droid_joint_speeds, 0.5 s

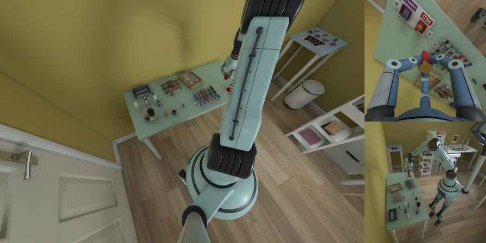R joints 60 35 93 8 38 -146, 276 -511 177, 8 -16 -98, 17 97 -15, 21, tips 0 -17 146, 16 9 146, -17 10 146. Torso joints 291. Base. Camera 17 165 744, 34 -33 -88, -70 -72 0

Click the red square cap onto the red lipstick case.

[0.17, 0.44, -0.69, -0.05, 0.59, 0.10, 0.96, 0.000, 0.000, 0.000, -0.002, 0.001, 0.000, 0.000, 0.000, 0.000, 0.000, 0.000, 0.000, 0.000]
